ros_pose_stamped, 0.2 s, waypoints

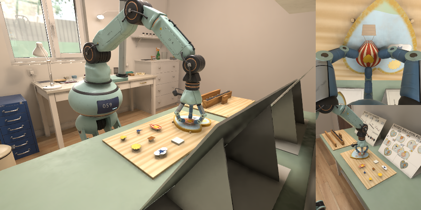R 569 109 30, -1 0 -100, 49 87 0, 45, tips 0 -31 133, 26 16 133, -26 15 133. Base. Camera 946 -482 335, -66 68 -32, 71 70 1
pose: {position: {x: 0.5690, y: 0.1090, z: 0.0303}, orientation: {x: -0.254, y: -0.967, z: -0.001, w: 0.003}}
gripper: {position: 0.0453}
thumb: {thumb_x: 0.0000, thumb_y: -0.0309, thumb_z: 0.1328}
index: {index_x: 0.0262, index_y: 0.0158, index_z: 0.1326}
middle: {middle_x: -0.0263, middle_y: 0.0152, middle_z: 0.1328}
base: {forward: 0.0000, left: 0.0000, turn_left: 0.000}

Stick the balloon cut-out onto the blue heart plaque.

pose: {position: {x: 0.5678, y: 0.1092, z: 0.0240}, orientation: {x: -0.254, y: -0.967, z: -0.001, w: 0.003}}
gripper: {position: 0.0301}
thumb: {thumb_x: 0.0000, thumb_y: -0.0232, thumb_z: 0.1293}
index: {index_x: 0.0173, index_y: 0.0103, index_z: 0.1275}
middle: {middle_x: -0.0171, middle_y: 0.0100, middle_z: 0.1282}
